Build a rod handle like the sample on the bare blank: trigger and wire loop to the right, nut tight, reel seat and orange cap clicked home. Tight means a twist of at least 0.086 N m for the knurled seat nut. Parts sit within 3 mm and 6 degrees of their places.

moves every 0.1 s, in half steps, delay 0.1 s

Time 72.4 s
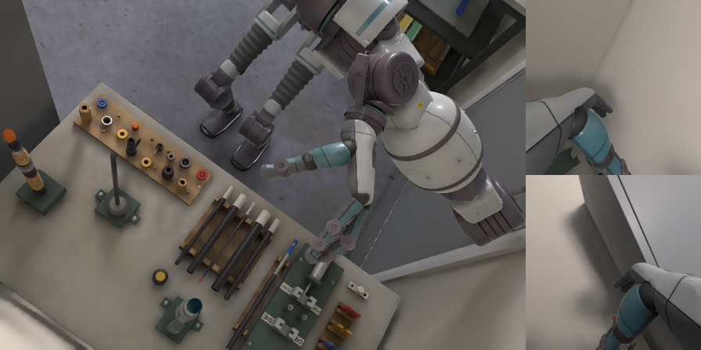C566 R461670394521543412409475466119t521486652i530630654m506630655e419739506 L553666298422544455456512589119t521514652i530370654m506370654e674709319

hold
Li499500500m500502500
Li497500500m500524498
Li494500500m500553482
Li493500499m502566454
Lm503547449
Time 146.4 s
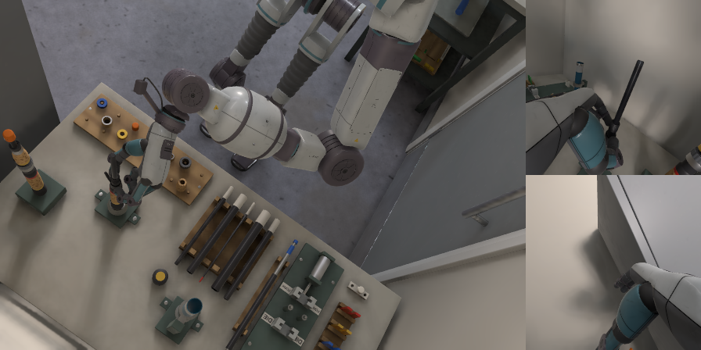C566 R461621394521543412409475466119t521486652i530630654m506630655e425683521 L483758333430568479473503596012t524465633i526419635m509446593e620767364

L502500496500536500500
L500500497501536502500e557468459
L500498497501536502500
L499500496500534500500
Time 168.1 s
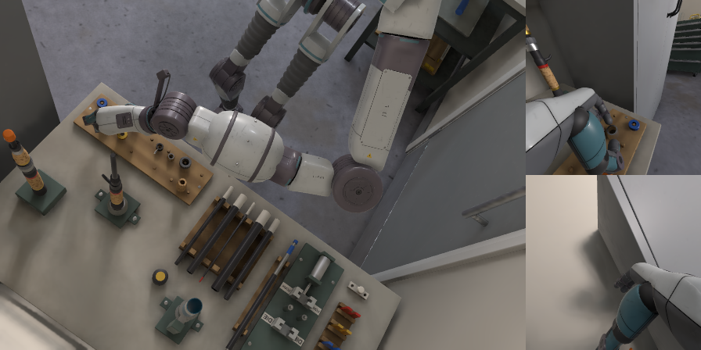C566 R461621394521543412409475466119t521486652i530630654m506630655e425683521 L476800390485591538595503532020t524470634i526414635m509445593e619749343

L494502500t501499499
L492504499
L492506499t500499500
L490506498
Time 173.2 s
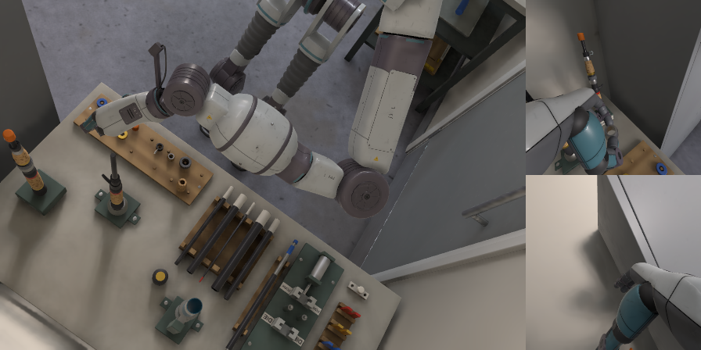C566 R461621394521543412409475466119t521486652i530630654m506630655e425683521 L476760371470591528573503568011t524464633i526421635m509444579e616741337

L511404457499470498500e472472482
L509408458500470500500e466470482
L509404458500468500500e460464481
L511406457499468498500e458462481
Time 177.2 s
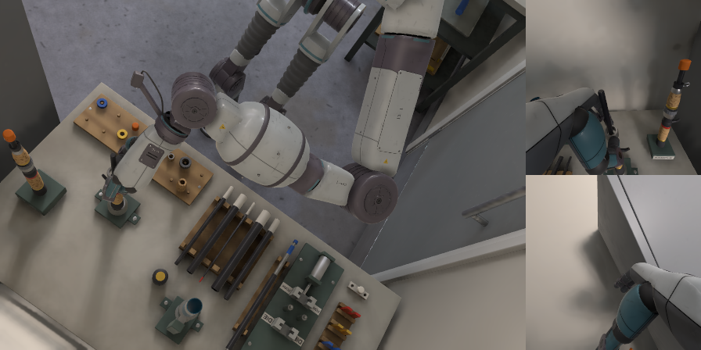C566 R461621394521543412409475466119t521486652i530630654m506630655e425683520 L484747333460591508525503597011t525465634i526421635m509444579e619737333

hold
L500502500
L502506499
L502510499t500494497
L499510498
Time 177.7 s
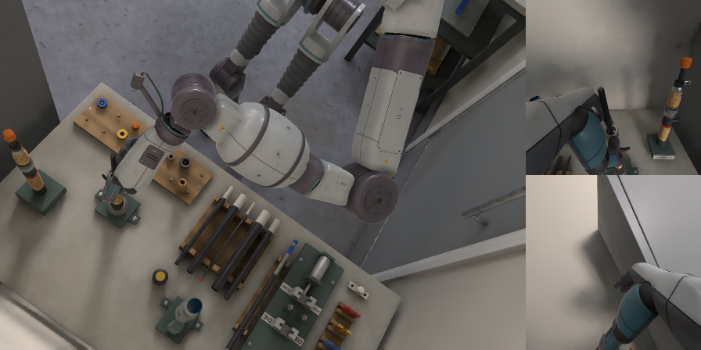C566 R461621394521543412409475466119t521486652i530630654m506630655e425683520 L484748333460591508525503597011t525465633i526421635m509444579e619738334

L499510498
L500510500
L501508502
hold
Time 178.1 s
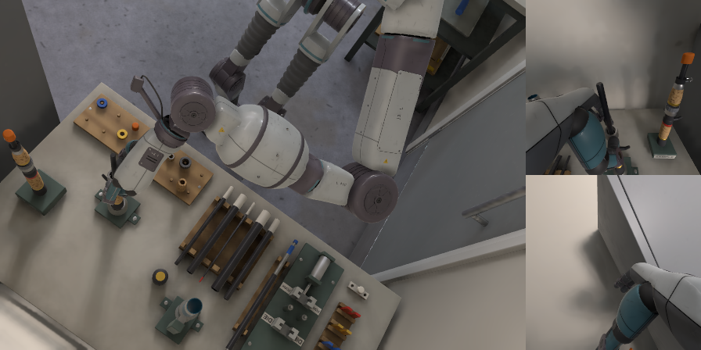C566 R461621394521543412409475466119t521486652i530630654m506630655e425683520 L484750333460591508525503597011t525465633i526421635m509444579e620739334

hold
hold
L500516500
L500528500
L500532500e508508506
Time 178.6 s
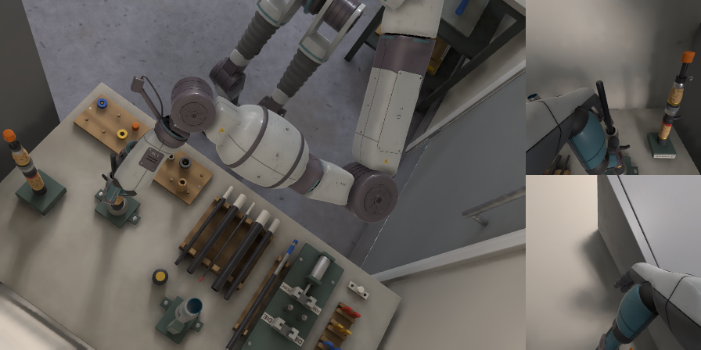C566 R461621394521543412409475466119t521486652i530630654m506630655e425683520 L484753333460592508525503597011t525465633i526421635m509444579e620740335

L499526498e507504502
L500518500e504502502
hold
hold
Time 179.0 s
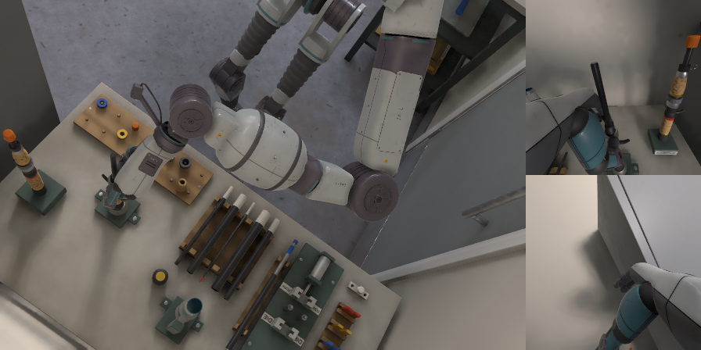C566 R461621394521543412409475466119t521486652i530630654m506630655e425683520 L484758333460591508525503597011t525465633i526421635m509444579e621740335

hold
Lt500495499i501505498
Lt500498499i500502499
Lt500501500i500499500
hold
Lt500501500
Lt500501500i500499500
Lt500504500i499497500
Lt500507501i499493500m500501504
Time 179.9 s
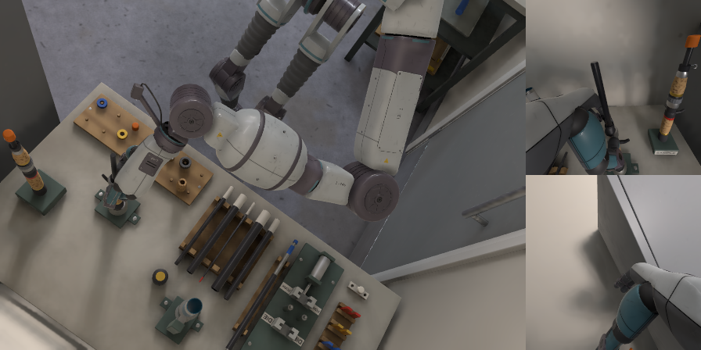C566 R461621394521543412409475466119t521486652i530630654m506630655e425683520 L484758333460591508525503597015t525467633i526419635m509444579e621740335

Lt499505500m500501508
Lt500501500i500497500m500502509
Lt500498500m500500508
Lt500498500m500500506
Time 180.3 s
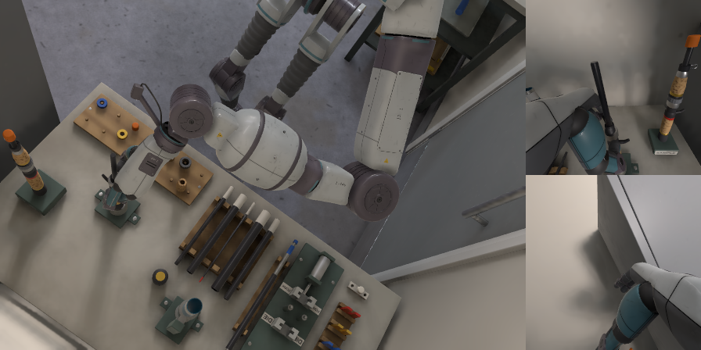C566 R461621394521543412409475466119t521486652i530630654m506630655e425683520 L484758333460591508525503597021t525471633i525413635m509446589e621740335

L503498497
L519492494
L540490492500498500500
L564496498501492502500
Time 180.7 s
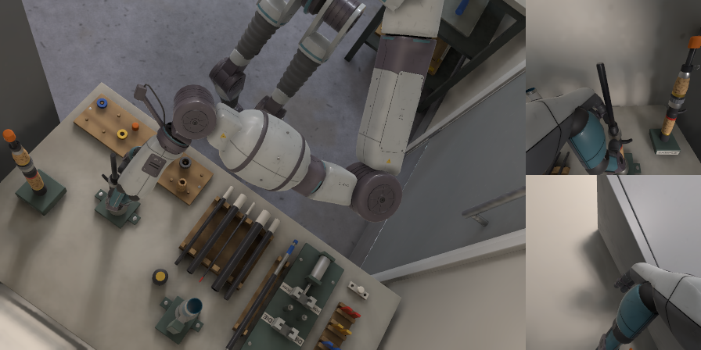C566 R461621394521543412409475466119t521486652i530630654m506630655e425683520 L488756332460591507524503597020t524470633i525413635m509446592e626740335

L576508512501484504500
L564530532501476507500m500500501e548526525
L546550548501470507500e524542537
L537562556501466507500e510556549
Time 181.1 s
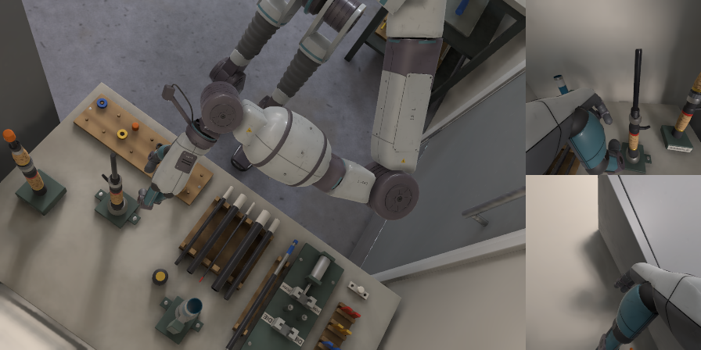C566 R462620394521543412409475466119t521486652i530630654m506630655e425683521 L502762338455589501507502600020t524470633i525413635m509446593e636745340

L536564558499464508500e505560556
L536562558499464508500e502560558
L538560557498466507500e500558562
L539560559498466507500e500558565
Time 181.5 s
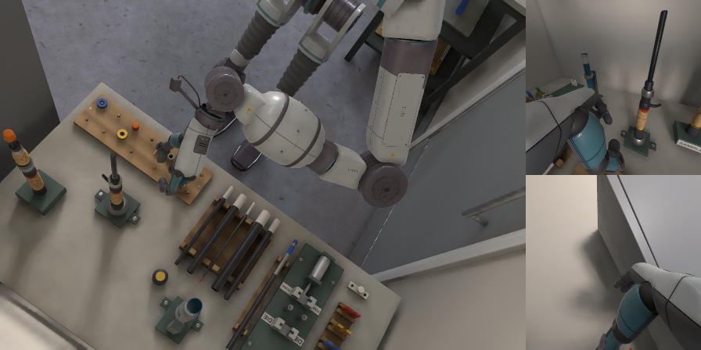C566 R461621394521543412409475466119t521486652i530630654m506630655e425683521 L510775350451586488481502598020t524470633i525413635m509446593e638758353

L538562560496464508500e500554568
L536564558496464508500e498552569
L535562557496464508500e498554578
L535564557497466505500e505568611
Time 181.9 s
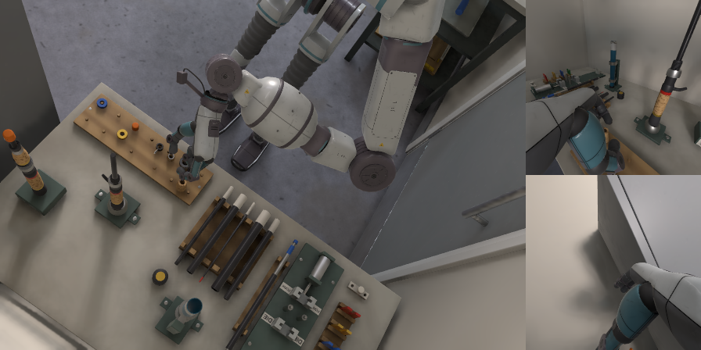C566 R461621394521543412409475466119t521486652i530630654m506630655e425683520 L518788361450582474456502590020t524470633i525413635m509446593e639769368

L532562554497468505500e512572642
L524558540497476505500e515554626
L512550521497486503500e514532591
L504532507e509518558
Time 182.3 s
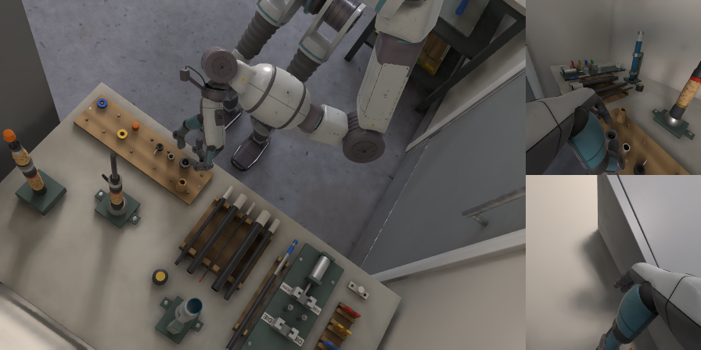C566 R461620395521543412409475466119t521486652i530630654m506630655e425683521 L524799369452580464442502581020t524470633i525413635m509446593e642781393

L501516502e505512537
L500506500
hold
hold
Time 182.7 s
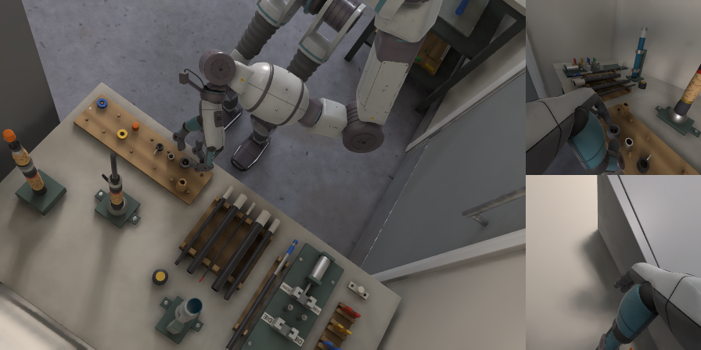C566 R461621394521543412409475466119t521486652i530630654m506630655e425683520 L524802370453580463441502581020t524470633i525413635m509446593e643782397

L500500497
L499502493e502504514
L499502490e502506524
L501502492e502506524
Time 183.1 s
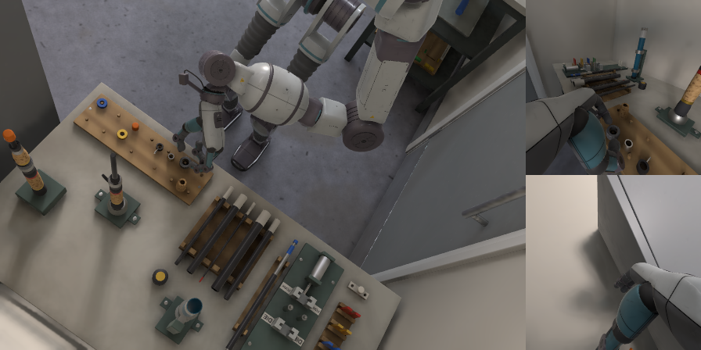C566 R461621394521543412409475466119t521486652i530630654m506630655e425683520 L524802368453580464441502581020t524470633i525413635m509446593e643783400

L501502492e502504521
L499504490e501504523
L498504491e501506526
L500508497e502506527
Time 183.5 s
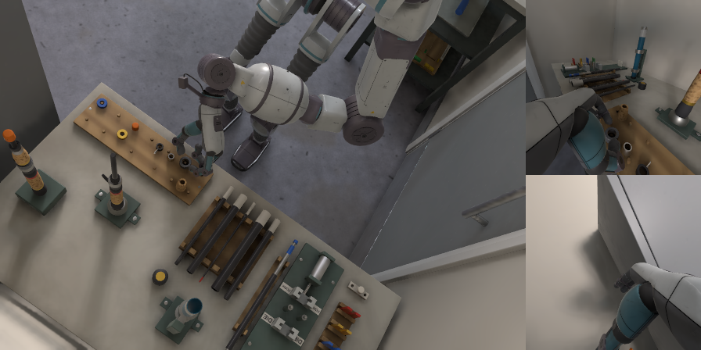C566 R461621394521543412409475466119t521486652i530630654m506630655e425683521 L524803366453580464441502581020t524470633i525413635m509446593e644784405

L502510499e504504520
L502510499
L500510500
L499510498
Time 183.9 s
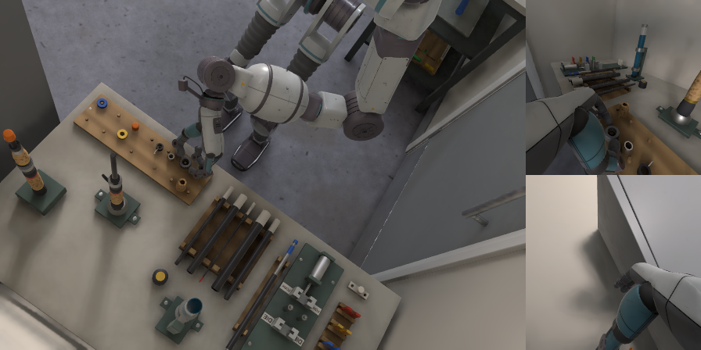C566 R461621394521543412409475466119t521486652i530630654m506630655e425683520 L524805366453580463441502581020t524470633i525413635m509446593e645784408

L500512500
L500500500
hold
hold
